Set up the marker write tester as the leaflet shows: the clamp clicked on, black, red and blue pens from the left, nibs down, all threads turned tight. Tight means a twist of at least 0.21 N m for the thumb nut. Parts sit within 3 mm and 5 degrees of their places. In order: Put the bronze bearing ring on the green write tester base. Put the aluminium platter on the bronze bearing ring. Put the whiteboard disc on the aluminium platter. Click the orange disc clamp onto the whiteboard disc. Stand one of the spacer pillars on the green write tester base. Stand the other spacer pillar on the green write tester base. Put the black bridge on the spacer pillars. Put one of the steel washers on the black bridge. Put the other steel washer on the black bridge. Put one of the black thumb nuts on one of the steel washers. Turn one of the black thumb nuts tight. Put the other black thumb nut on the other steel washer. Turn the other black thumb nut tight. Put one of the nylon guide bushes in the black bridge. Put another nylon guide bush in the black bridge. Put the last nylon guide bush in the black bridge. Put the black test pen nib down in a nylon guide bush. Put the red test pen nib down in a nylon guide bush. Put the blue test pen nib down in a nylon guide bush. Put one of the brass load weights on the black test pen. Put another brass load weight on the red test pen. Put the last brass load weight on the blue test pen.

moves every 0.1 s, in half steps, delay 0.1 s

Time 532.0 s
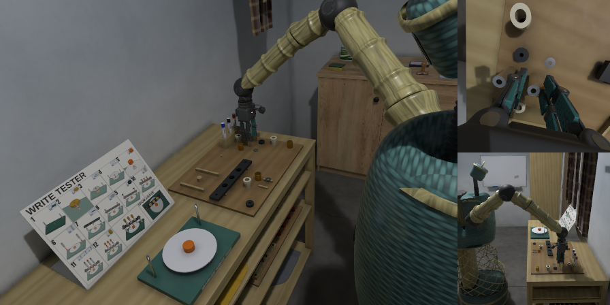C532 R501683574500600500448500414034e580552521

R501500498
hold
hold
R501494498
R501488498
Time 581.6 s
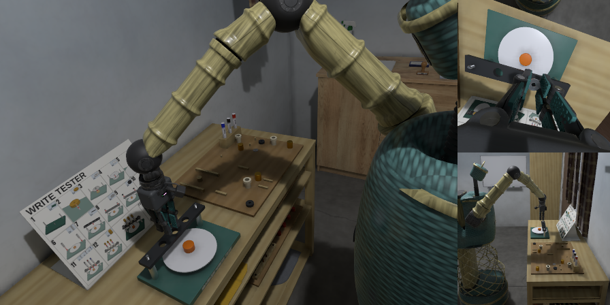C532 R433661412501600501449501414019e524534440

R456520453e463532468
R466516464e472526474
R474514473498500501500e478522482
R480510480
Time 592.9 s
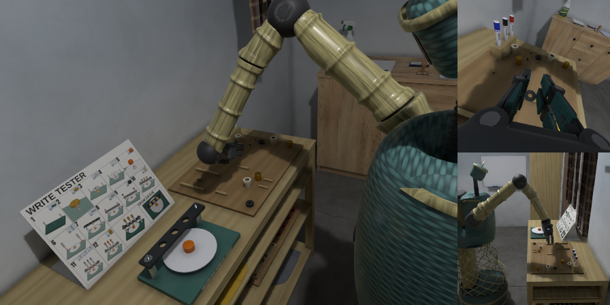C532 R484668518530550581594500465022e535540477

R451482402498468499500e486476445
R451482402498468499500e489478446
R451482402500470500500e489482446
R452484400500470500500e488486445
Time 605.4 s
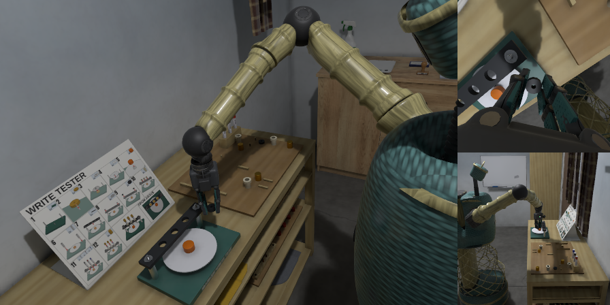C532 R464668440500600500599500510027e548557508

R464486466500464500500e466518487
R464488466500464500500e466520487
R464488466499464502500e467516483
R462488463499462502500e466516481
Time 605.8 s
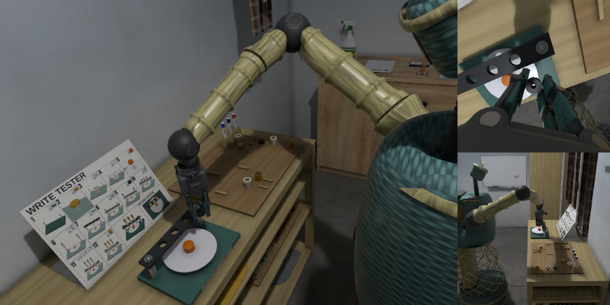C532 R455665432500600500592500540027e539561503

R462488463500462500500e464516478
R462488463500464500500e466516479
R462490463500464500500e465518476
R460490463499464502500e465518476
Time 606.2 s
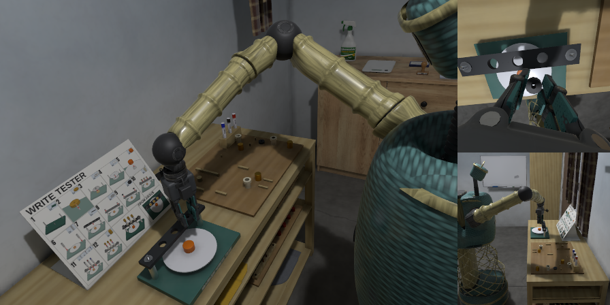C532 R447662424500600500577500564027e531565498

R461492461499462502500
R459492460500462500500
R457492460500464500500
R455494457499464502500e461524467
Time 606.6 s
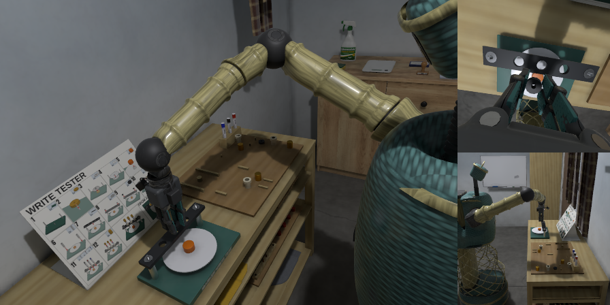C532 R438660416501600500556500583027e523569491

R455498457499464502500e461526467
R457500460499466502500e462524465
R460502463500472500500e465522466
R465506466500476500500e469522469
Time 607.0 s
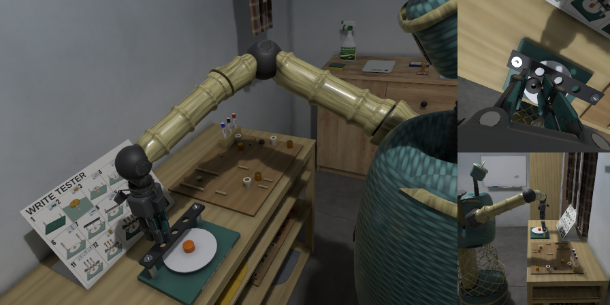C532 R428660407500600500532500595027e514574483

R472510472499480502500
R479514478499486502500
R485516486499490502500
R490514491
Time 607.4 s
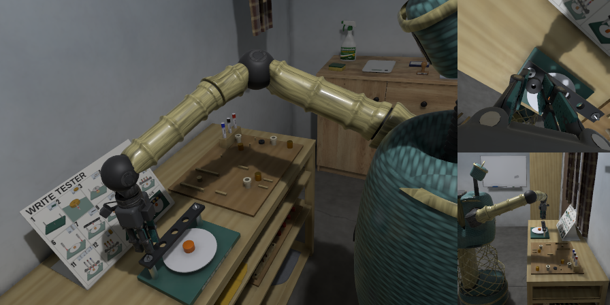C532 R423662402500600500520500598027e510577479

R495510495
R499506498
hold
hold
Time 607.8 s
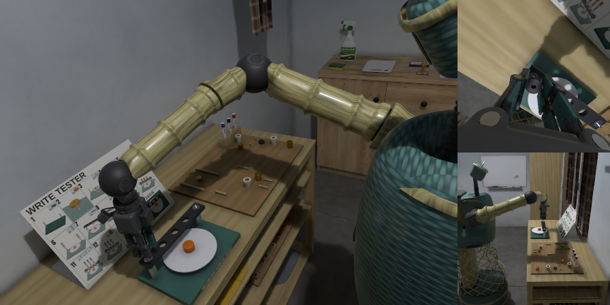C532 R422664400500600500518500598027e509578478

hold
R500504500
R499508498
R497510497
R498508499
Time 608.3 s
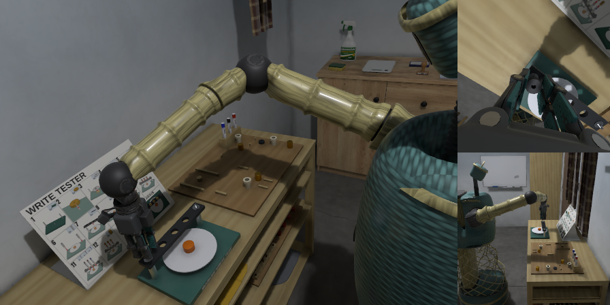C532 R421665400500600500518500598027e509579478

R500508500
R500508500
R501508498
R501508498
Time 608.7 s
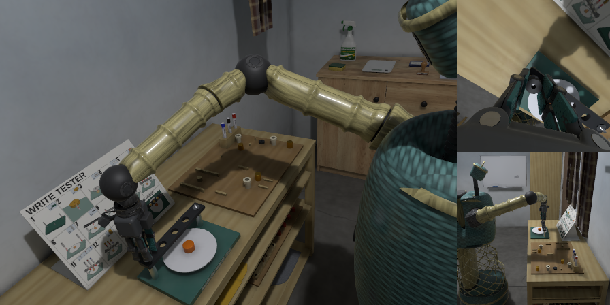C532 R421667400500600500518500598027e508580478

R500508500e498510501
R500508500e498510501
R500506500e498506501
hold
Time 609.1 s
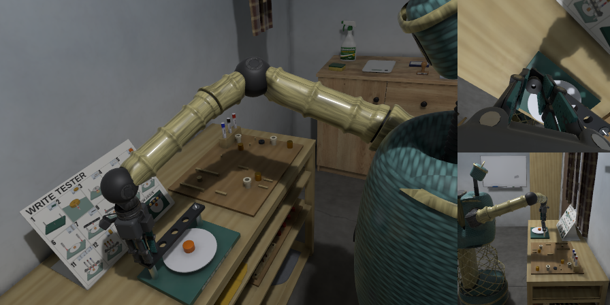C532 R421669400500600500518500598027e508581478

hold
hold
R500500500502522501500
R500500500500548500500
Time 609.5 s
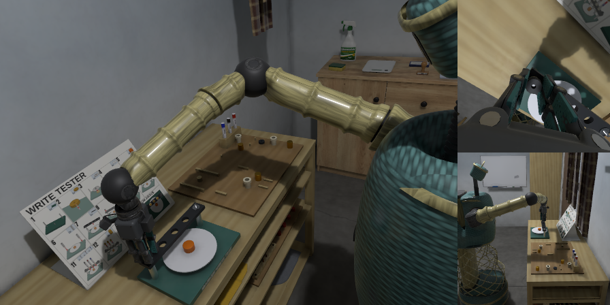C532 R421669400500600500518501598027e508582478

R500500500501574498500e502478486
R500500500501594498500
R501500498501602498500e504466476
R501500498502604499500
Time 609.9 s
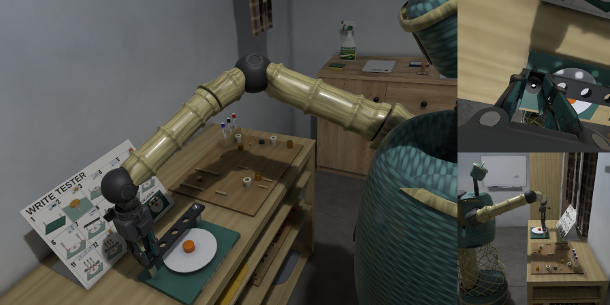C532 R421669400500600499565501576027e508576475

R501500498502604501500e503462472
R499500498501604498500
R499500498501604498500
R499500498500606500500e504460460
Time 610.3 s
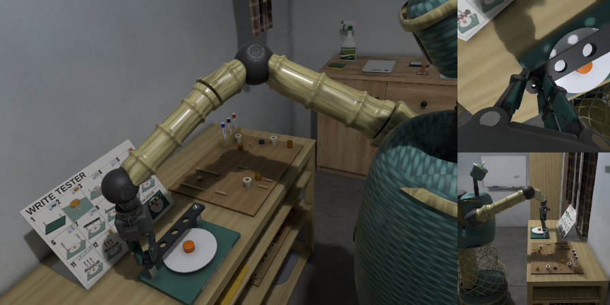C532 R421669400500600500600500509027e509568470

R499500496500606500500
R499500496500604500500e505460456
R497500495501604498500
R497500495501604498500
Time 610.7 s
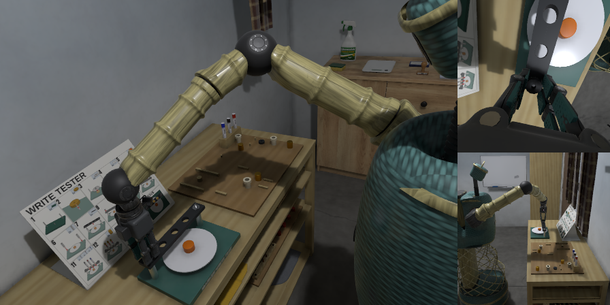C532 R422669401500600500576500435027e511559461

R497500495500604500500e505464448
R497500495500604500500
R497500495500604500500
R497500495500604500500e507466436
